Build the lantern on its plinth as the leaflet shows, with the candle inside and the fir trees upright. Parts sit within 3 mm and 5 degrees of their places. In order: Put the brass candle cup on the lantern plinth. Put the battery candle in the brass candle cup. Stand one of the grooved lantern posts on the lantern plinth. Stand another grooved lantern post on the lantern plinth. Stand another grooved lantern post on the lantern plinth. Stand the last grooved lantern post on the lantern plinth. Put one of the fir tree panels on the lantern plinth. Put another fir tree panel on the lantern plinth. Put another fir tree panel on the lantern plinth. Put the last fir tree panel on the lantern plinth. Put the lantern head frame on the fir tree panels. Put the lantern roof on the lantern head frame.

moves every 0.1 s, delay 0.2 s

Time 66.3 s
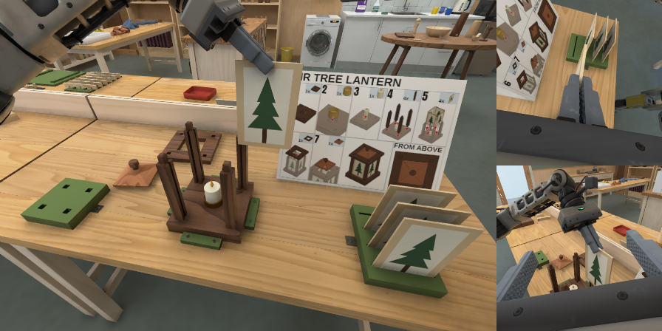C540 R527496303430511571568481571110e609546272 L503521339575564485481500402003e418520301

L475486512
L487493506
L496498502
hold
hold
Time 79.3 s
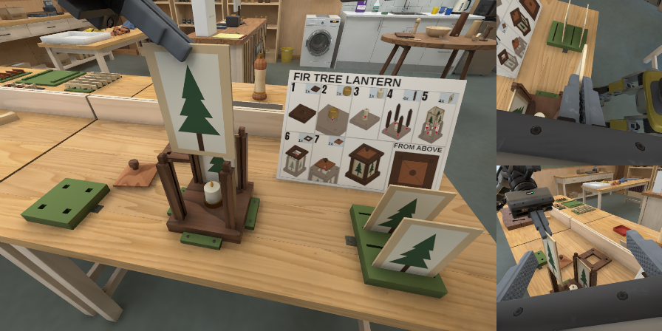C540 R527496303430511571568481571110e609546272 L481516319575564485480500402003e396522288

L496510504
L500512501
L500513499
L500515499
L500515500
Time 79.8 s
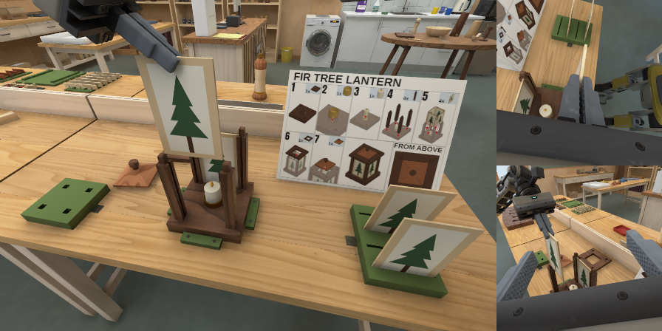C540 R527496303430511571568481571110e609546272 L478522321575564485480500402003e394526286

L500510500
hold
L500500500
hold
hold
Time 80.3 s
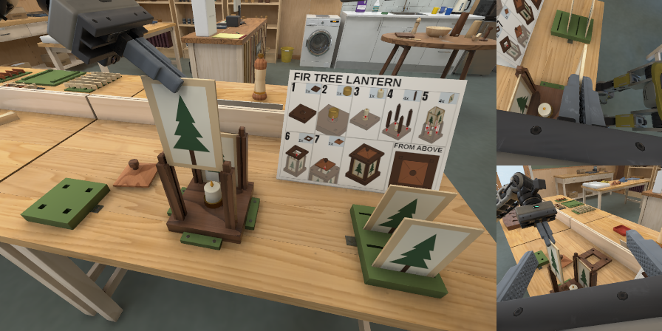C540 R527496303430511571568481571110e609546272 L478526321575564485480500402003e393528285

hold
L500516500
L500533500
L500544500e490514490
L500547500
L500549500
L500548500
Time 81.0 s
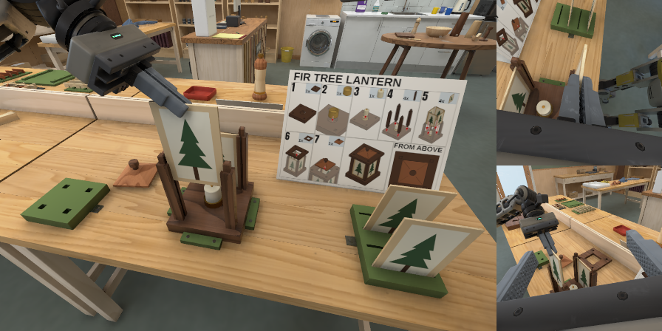C540 R527496303430511571568481571110e609546272 L478540321575564485480500402003e389534282

L499541500
L500533500
L500523500
L500514500
L500506500
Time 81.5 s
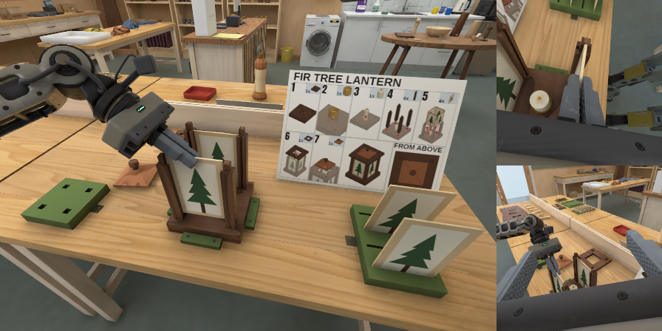C540 R527496303430511571568481571110e609546272 L478562321575564485480500402003e387541278

L500502500
hold
hold
L499502500500500500519
hold
hold
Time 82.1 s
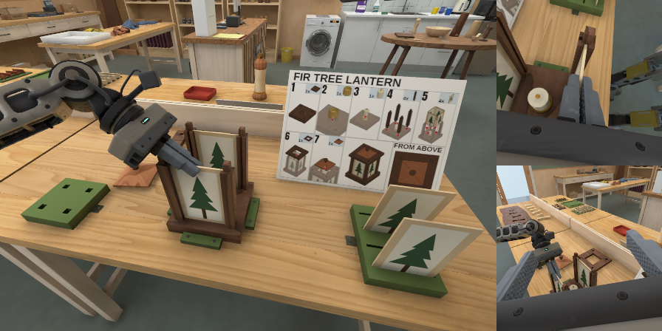C540 R527496303430511571568481571110e609546272 L478564321575564485480500402005e387541278

hold
hold
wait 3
L500499500
hold
hold
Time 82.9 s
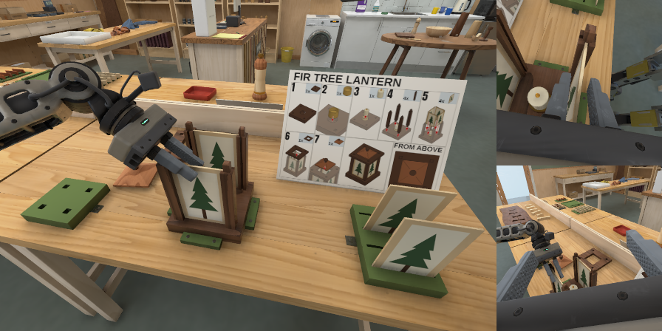C540 R527496303430511571568481571110e609546272 L478565321575564485480500402022e387541278

hold
R511504498499500500500 L500493500
R524508496498500499500 L500484500
R538513493496501498500 L501476500
R545516492494501497500 L502473500
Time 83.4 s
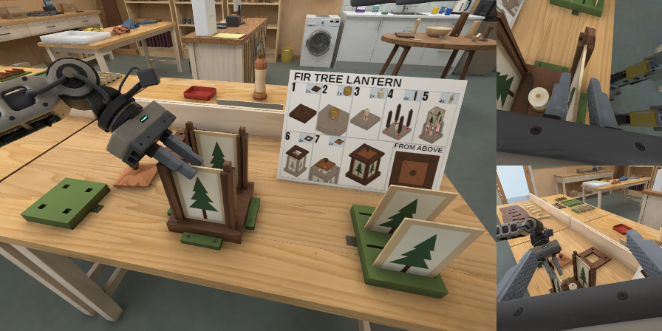C540 R534498302430513570568482571110e612549267 L478560321575564485480500402022e387540278

R548517492491501496500e516516465 L510476497
R549518491489501495500e511513471 L522481494
R550519491488501494500e508510474 L537488490e514492519
R550519491488501494500 L548494487
R550519491488501494500 L553498485
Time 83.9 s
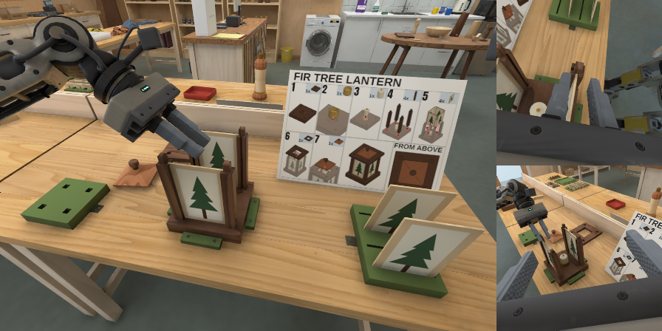C540 R557507297433529568568488572110e621557249 L487550319575564485480500402022e392536284

R550519491488502494500 L553502485
R550519491488502494500e510498472 L553505486
R550519491489501494500e512494464 L552508487
R550518491490501495500e511491462 L552510486
R548517491492501496500e507493468 L552510486
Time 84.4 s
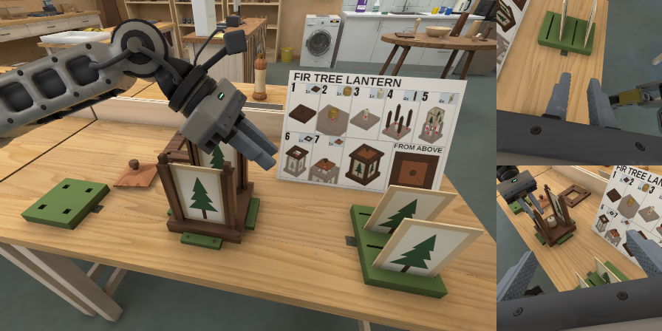C540 R584517292438549561569496572110e625558235 L516552311575564485480500402022e409535297

R540514492495501497500e505493473 L552509486
R530510495497501498500e503495480 L552508487
R516505497e501498491 L552507486
Re500499497 L552505485
L552504485
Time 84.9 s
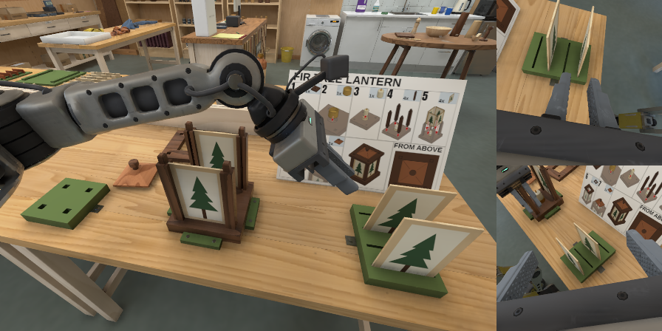C540 R603523288441557557570500572110e627555223 L548557302575564485480500402022e432534306

L550504486
L540507489
R500500501 L528508492
L514505497
R500500500
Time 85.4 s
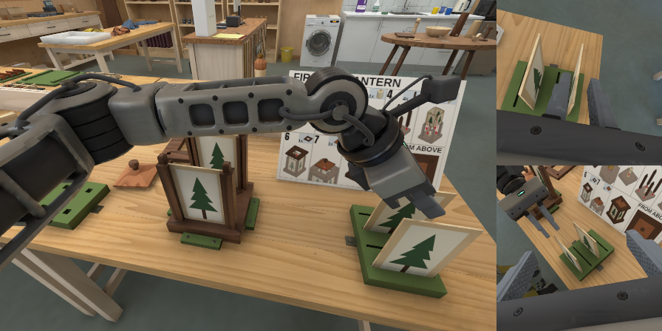C540 R603523288442557557570500571110e627555223 L568560296575564485480500402022e455533307

L500500500
L500500500
L501502500
L505510499
L510519498
L511521498
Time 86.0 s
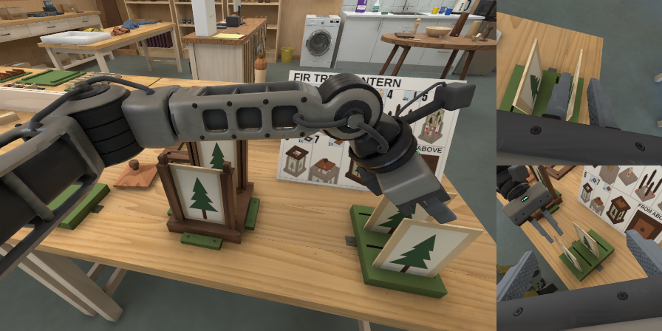C540 R603523288442557558570500571110e627555223 L570562295575564485480500402022e457534306

L510519498
L506513499
L503506500500500501500
L501502500
hold
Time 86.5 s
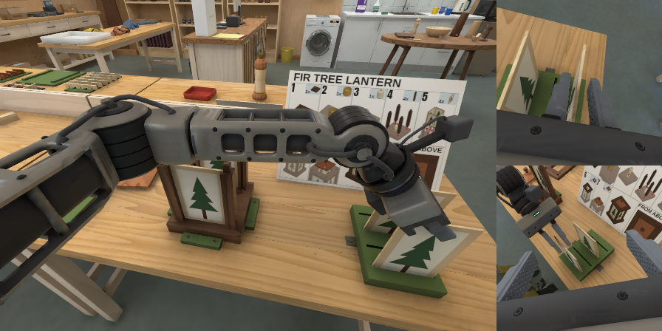C540 R603523288442557558570500571110e627555223 L574570294575564485480500402022e461538305

L500500500500500500478
hold
hold
hold
hold
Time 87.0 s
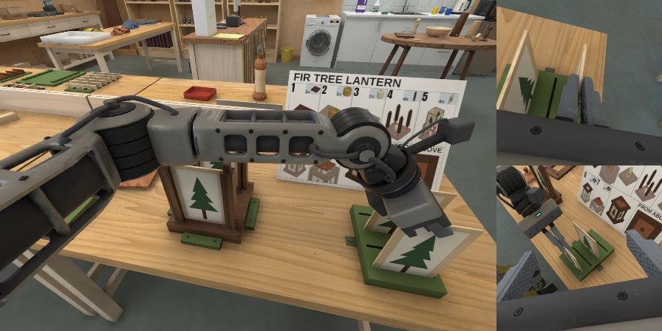C540 R603523288442557558570500571110e627555223 L575571294575565484480500402003e461538305

hold
L500486501
Re500501500 L499473501500499500500e499481501
L496467502501496500500
L491467504501492500500
L487467506500488499500
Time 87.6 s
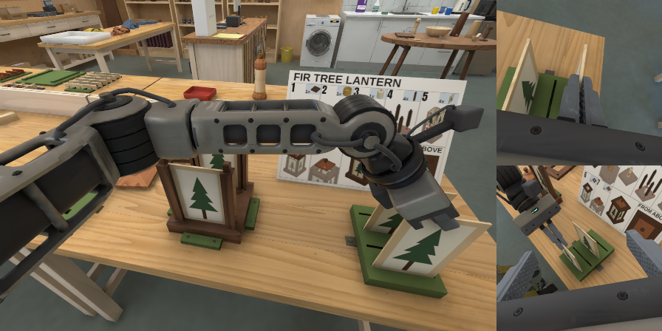C540 R603523288442557558570500571110e627555223 L574563295575565485481499402003e461531306

L485468507500484499500
L484469508500482500500
L483470508499481501500
L482470509499480500500
L480471509500480500500
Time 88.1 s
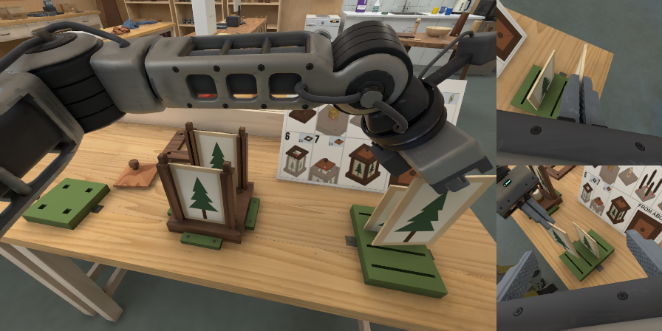C540 R603523288442557558570500571110e627555223 L567546298576564507508500400003e453515305

L479472509500481500500
L478473509500481500500
L476474510500481500500
L474475510500481500500
L471478511500480500500
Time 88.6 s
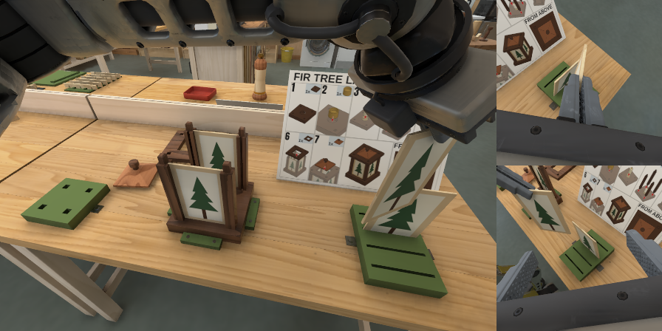C540 R603523288442557558570500571110e627555223 L555530303569564533544500410003e447501301

L470481512500480501500
L468484512499481501500e486481488
L466488512499481500500
L465491513500481500500
L464494514500481501500
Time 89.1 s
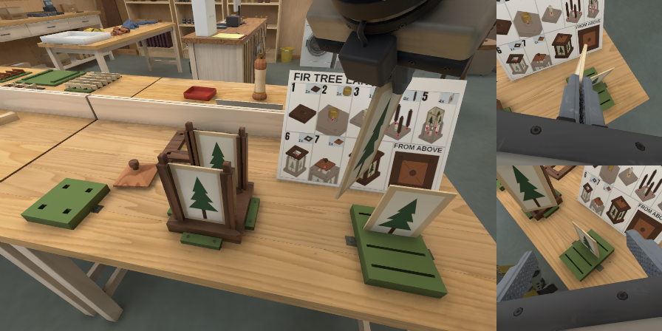C540 R603523288442557558570500571110e627555223 L537519310550565557575499434003e439491295

L464496514500481501500
L464497515500481500500
L465497515500481500500
L466496516500481500500
L470495515500485500500
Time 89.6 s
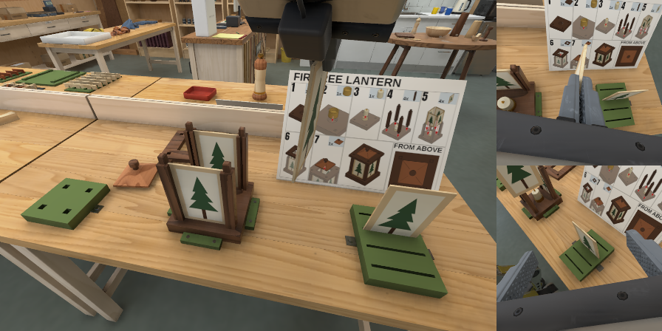C540 R603523288442557558570500571110e627555223 L519517317530565570592500462003e432487291

L476494513500490501500e489497494
L486496508e493497495
L496498503500499500500
hold
hold
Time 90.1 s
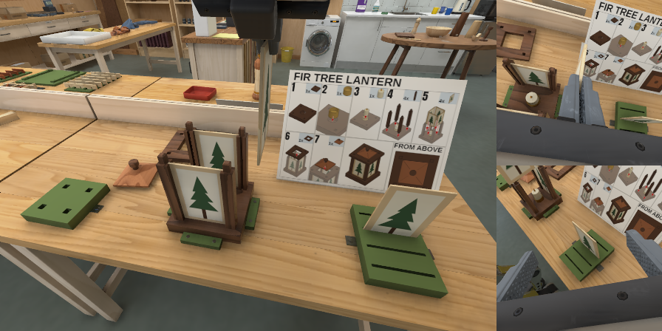C540 R603523288442557558570500571110e627555223 L507514324515565575598500480003e427486288

L488501510
L477502520
L472506525
L475509522
L485510514
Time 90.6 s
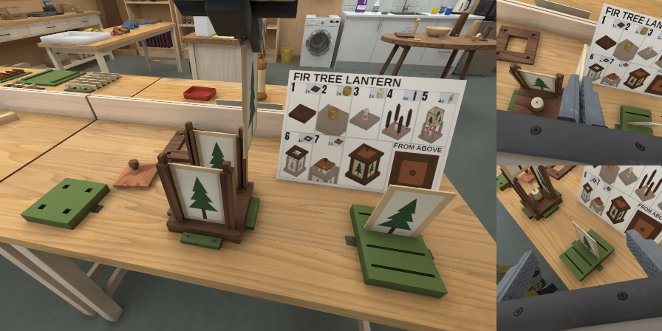C540 R603523288442557558570500571110e627555223 L499515330515565574598500480003e420490289

L494509505501499500500
L499511501
L500513500500500500500
L500515500
L500515499
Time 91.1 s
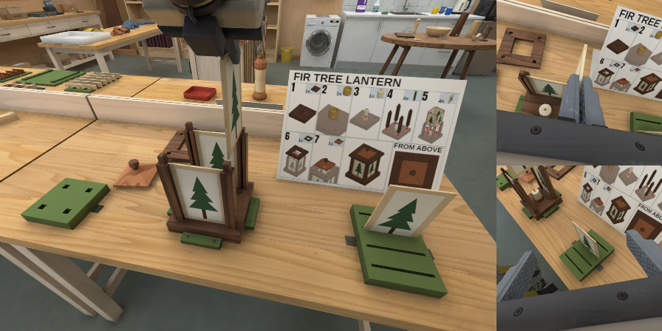C540 R603523288442557558570500571110e627555223 L495521334515564575598500481003e415494290

L500510500
hold
hold
hold
L500516500
L500533500e499509505
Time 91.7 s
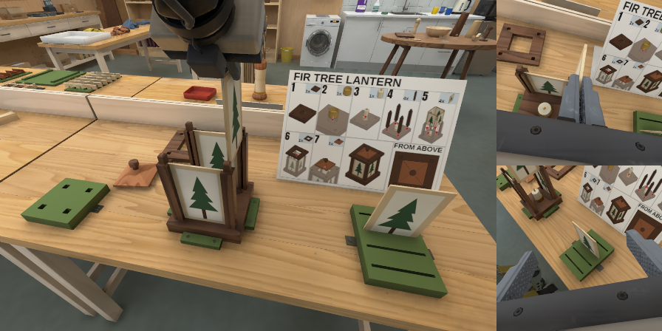C540 R603523288442557558570500571110e627555223 L495526334515564575598500481003e415496291

L500544500
L500547500
L500549500
L500547500
L500541499e504516508
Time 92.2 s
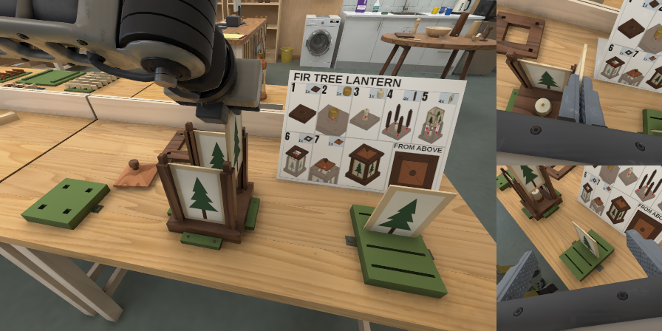C540 R603523288442557558570500571110e627555223 L495546334515564575598500481003e415505295

L501534499
L501523500
L500514500
L500506500
hold
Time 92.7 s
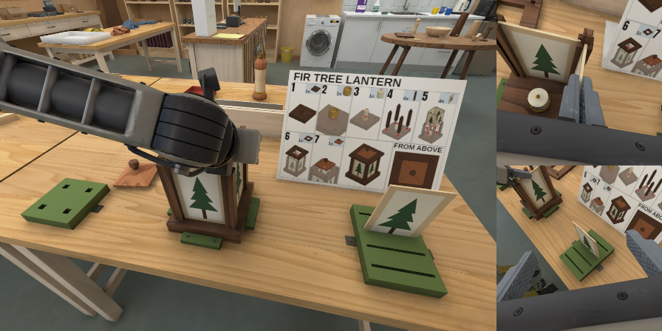C540 R603523288442557558570500571110e627555223 L495564334515565575598500481003e417512299

hold
L500502500499500500519
hold
L500500501500500500500
hold
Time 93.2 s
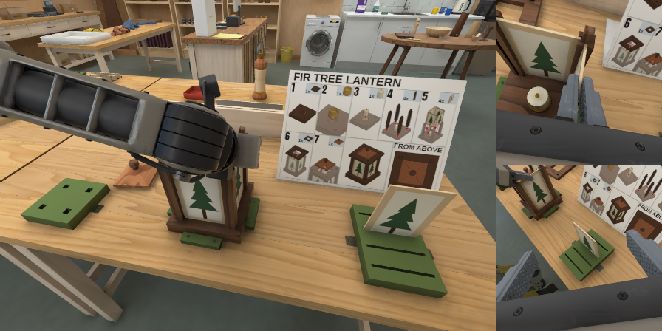C540 R603523288442557558570500571110e627555223 L495565334515565575598500481022e417513299

hold
hold
L500492500
L500484500
L500477500
L501474500
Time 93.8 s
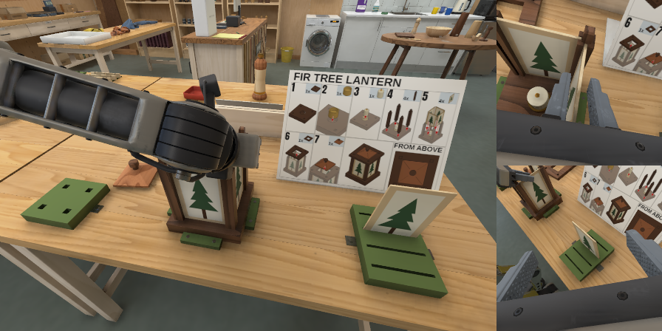C540 R603523288442557558570500571110e627555223 L495561334515565575598500481022e416511298

L508478498500503500500
L517487497500508500500e506491499
L526496495500513500500
L531501494500517500500
L533504493500519500500
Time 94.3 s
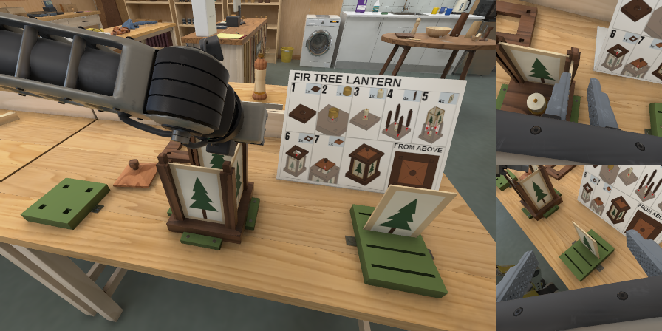C540 R603523288442557558570500571110e627555223 L502553333523565573595500470022e418507297

L533505493500519500500
L532506493500519500500e508506505
L532506493500519499500e508504504
L532505492500520499500
L532504492500520500500
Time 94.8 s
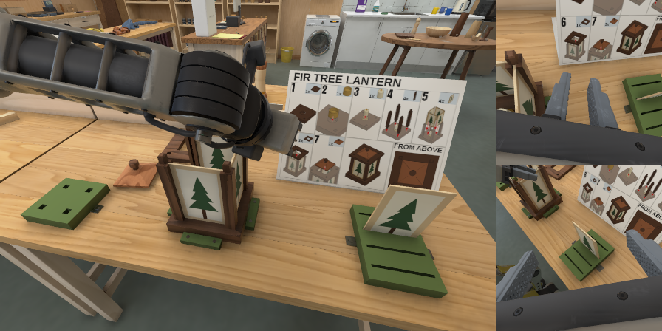C540 R603523288442557558570500571110e627555223 L518555330544565562581500442022e423510300

L532504492500519500500
L532504491500519500500
L532503491500519499500e515501504
L532502491500519499500
L531501491500519500500
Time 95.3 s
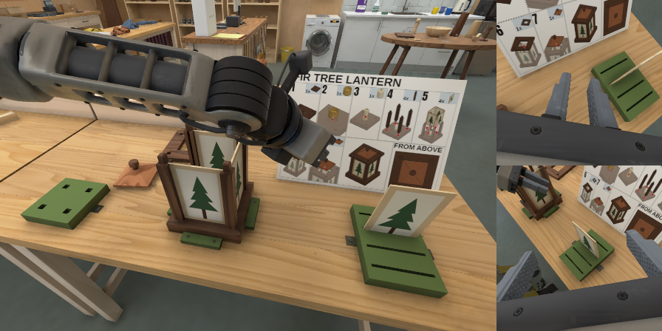C540 R603523288442557558570500571110e627555223 L535557325564565542555500416022e430512303

L531501491500520500500
L531500491500520500500
L530499491501519500500
L530500491501519500500
L530500491500520499500
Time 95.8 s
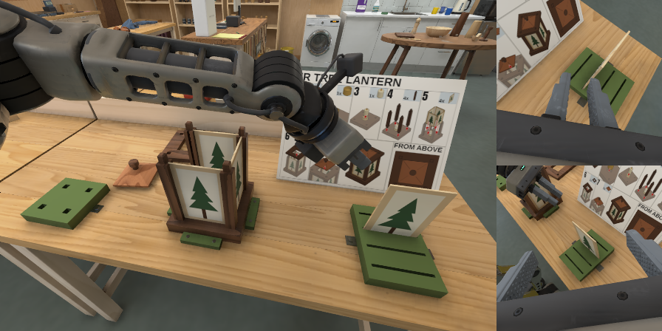C540 R603523288442557558570500571110e627555223 L553557320575565516522499402022e441516305

L530501491500520500500
L529503491501518500500
L526506491501514500500
L521508493500510499500
L512506497500505499500
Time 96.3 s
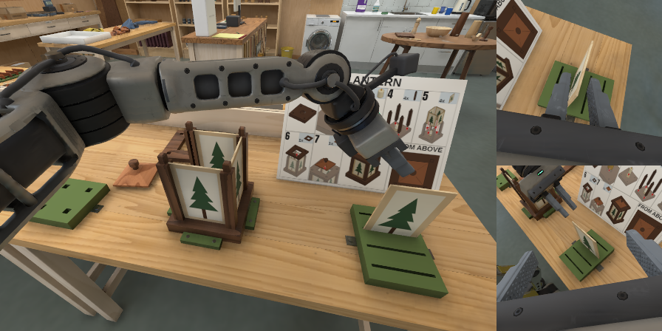C540 R603523288442557558570500571110e627555223 L570559315575565488485500401022e458528306

hold
hold
hold
L500500500
L501501500
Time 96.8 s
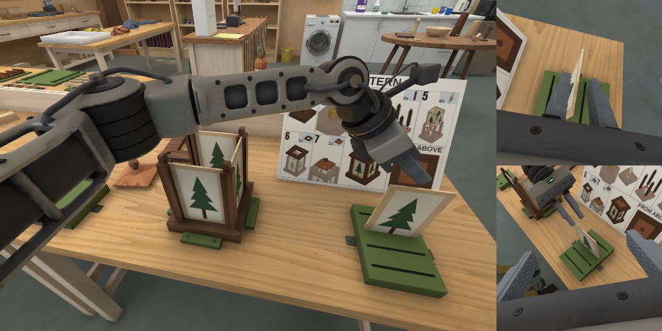C540 R603523288442557558570500571110e627555223 L573560314575564485481500402022e462530306

L505509499
L510519498
L512522498
L510519498
L506512498
L503506499
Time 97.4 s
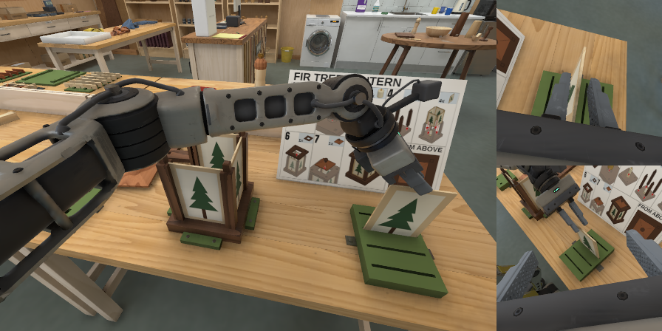C540 R603523288442557558570500571110e627555223 L578569313575564485481500402022e466535304

L501503500
hold
L500500500
L500500500500500500478
hold
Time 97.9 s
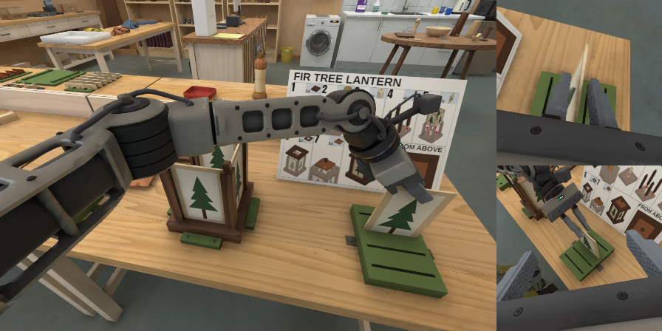C540 R603523288442557558570500571110e627555223 L578570313575564485481500402022e467536304

hold
hold
hold
L500500500500500501500
hold
hold
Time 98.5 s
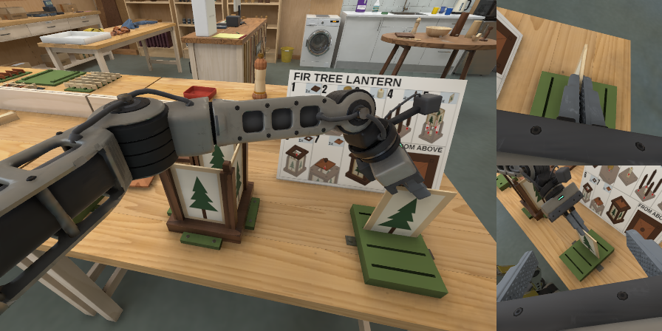C540 R603523288442557558570500571110e627555223 L578570313575564485481500402003e467535304

L500500499
hold
L500493499
L500480500
L495469501499498500500
L487466505500495500500
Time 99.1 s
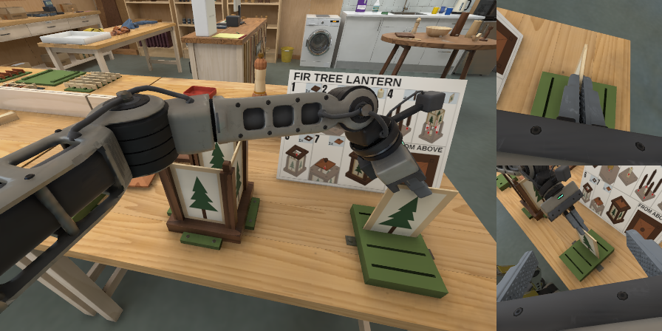C540 R603523288442557558570500571110e627555223 L578567313575565485481500402003e467533304

L479466510500491500500
L473467512500486499500
L469469513500482499500
L467469513500481500500
L467470513500481501500e469459491
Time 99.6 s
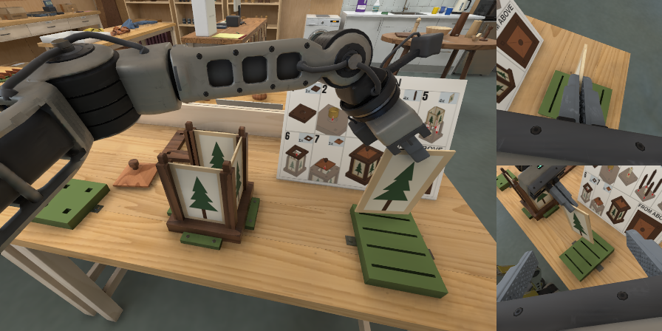C540 R603523288442557558570500571110e627555223 L565547319577564504505500400003e453518306

L466471512500481500500
L464472512499480500500
L463473511499480500500
L462474510500481500500
L461476509500481500500
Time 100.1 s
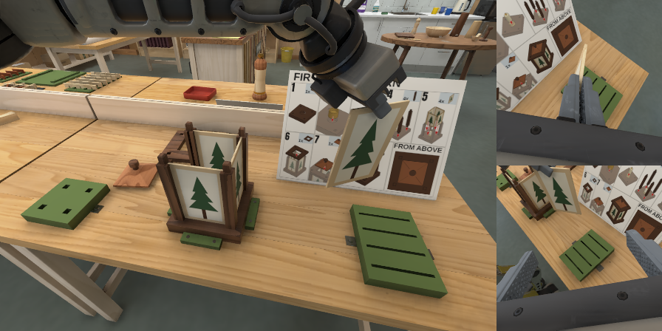C540 R603523288442557558570500571110e627555223 L548533324571564529537500407003e437499299

L459477508499481501500
L458478507500481501500
L457481505500480500500e476482478
L456483504500480500500e476484477
L454484503500481500500e477488478
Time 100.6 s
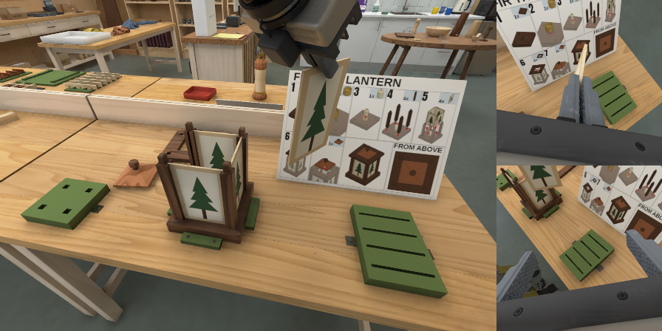C540 R603523288442557558570500571110e627555223 L522520329554564554571500429003e423488289

L453487502500481500500
L453490501499481501500
L453492500499481501500
L452494500500481500500
L451497500500481500500e480499481
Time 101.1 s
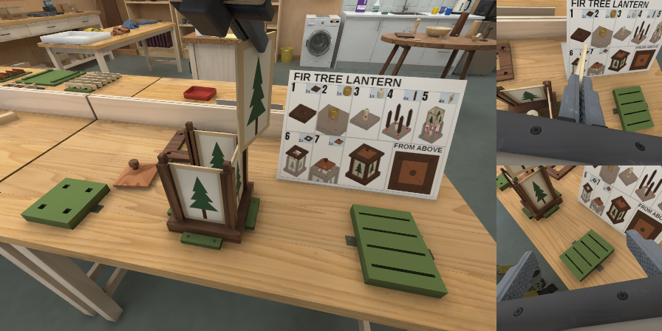C540 R603523288442557558570500571110e627555223 L497514329532564570591500458003e410484278

L455501500500483500500e482500483
L464503500500488501500e484504487
L476503500500493501500
L489501500
L498500500500499500500
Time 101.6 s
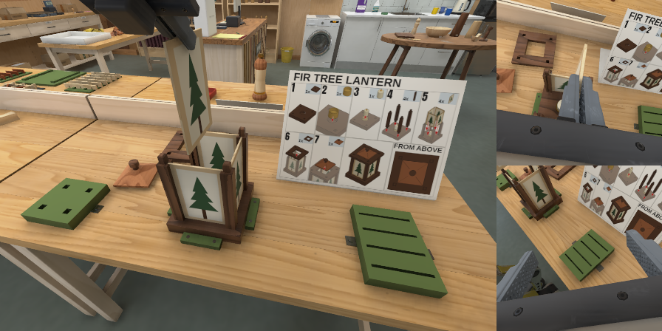C540 R603523288442557558570500571110e627555223 L478514329515564575598500480003e400486270

hold
hold
hold
L489501511
L477502521
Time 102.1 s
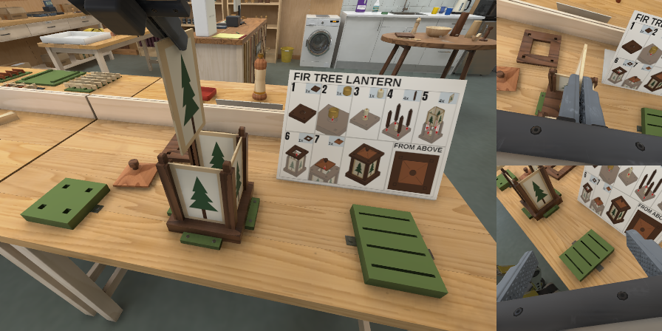C540 R603523288442557558570500571110e627555223 L477514330515564575598500480003e400486270

L472506524
L474508522
L484509514500500500500
L494510505
L499511501
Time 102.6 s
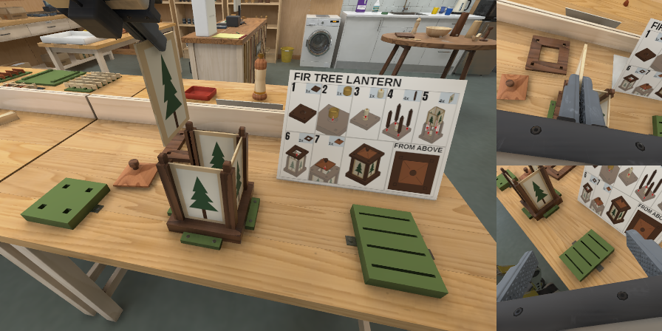C540 R603523288442557558570500571110e627555223 L466517340515564575598500480003e393495270

L500513500
L500515500e498502500
L500515500
L501509499
hold
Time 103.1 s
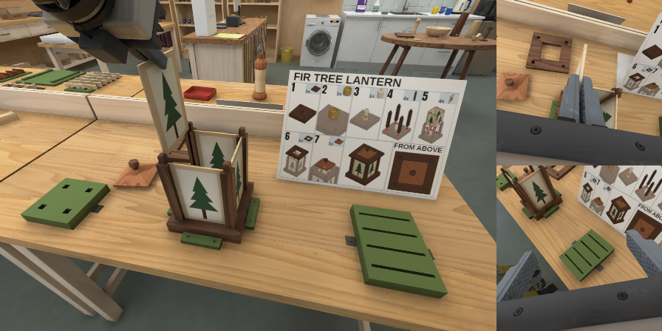C540 R603523288442557558570500571110e627555223 L466526340515564575598500480003e392497270

L500500500
hold
L500503500
L500516500
L500531500
L500543500
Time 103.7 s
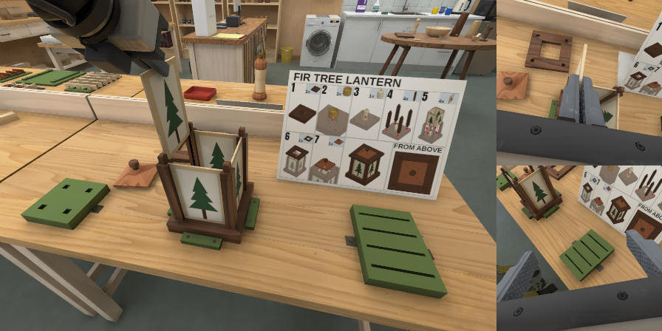C540 R603523288442557558570500571110e627555223 L466529340515564575598500480003e391498271

L500548500e497514507
L500549500e498514508
L500547500e499516510
L500541500e500516510
L500534499e501513509
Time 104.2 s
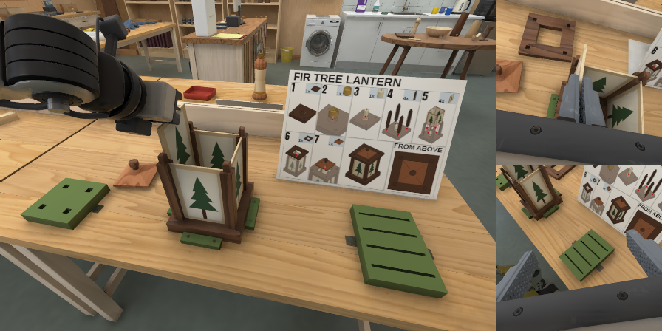C540 R603523288442557558570500571110e627555223 L466556340515564575598500480003e390506275

L500523499e501509506
L500514500e501505504
L500507500
hold
hold
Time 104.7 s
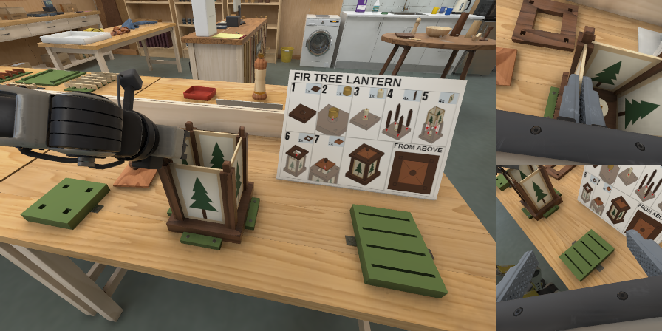C540 R603523288442557558570500571110e627555223 L466565340515564575598500480003e391511279

hold
L500501500499500500519
hold
hold
hold
hold
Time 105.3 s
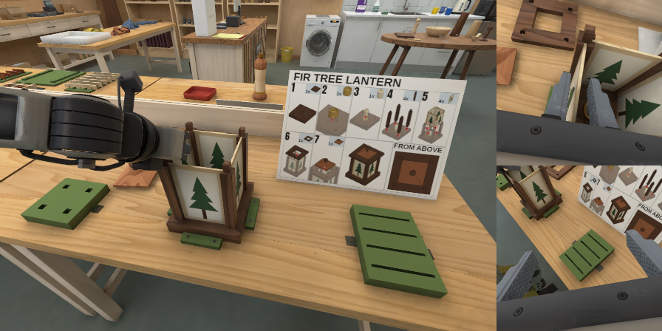C540 R603523288442557558570500571110e627555223 L466565340515565575598500480022e391511279

hold
L500492500
L500484500
L500477500
L499474501
L492480507
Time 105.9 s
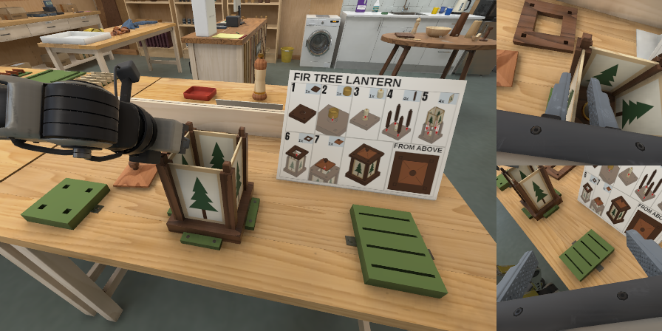C540 R603523288442557558570500571110e627555223 L466557340515564575598500480022e390509277

L483491514e492501489
L474505523501499500500e488509489
L468514531502499500500e488515491
L468521536502498500500
L473523538502498500500
